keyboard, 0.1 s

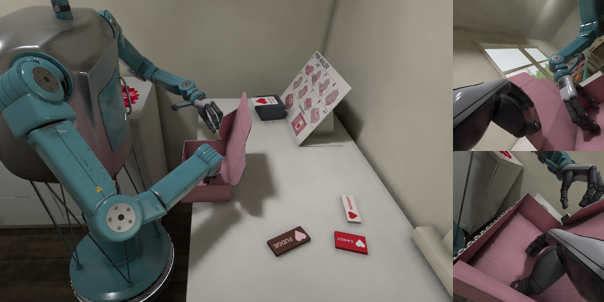R -45 679 691, 0 100 1, 10 -1 99, 64, tips 16 6 124, 21 84 125, 4 87 125. L -28 548 841, 43 67 -60, -39 74 55, 31, tips 15 -24 124, 21 -69 126, 4 -72 126. Base. Camera 1446, 1 61 79, 100 -2 0

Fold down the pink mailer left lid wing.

R> x1 L> a10 f1 w14 e3 x1
